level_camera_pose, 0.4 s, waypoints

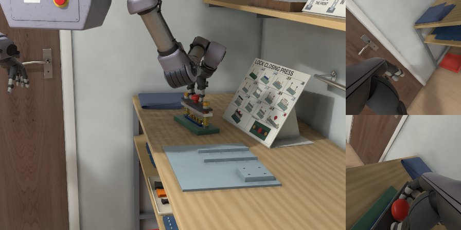R 105 464 1934, 2 100 -1, -51 2 86, 45, tips 15 17 124, 23 77 125, 5 77 125, -11 41 65, -27 37 59. L -606 415 1860, 0 100 0, -21 0 -98, 96, tips 15 12 123, 26 -105 124, 5 -106 125, -16 -106 122, -40 -102 103. Base. Camera 589, 0 27 96, 100 -1 0
R526616733502600499449502586045t500500500i500500500m500500500r500500500l500500500 L349604715500600500479500402096t500500500i500500500m500500500r500500500l500500500 B500500500

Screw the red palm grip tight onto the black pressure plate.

R527616734501600500401501517036t500505500i500499500m500495500
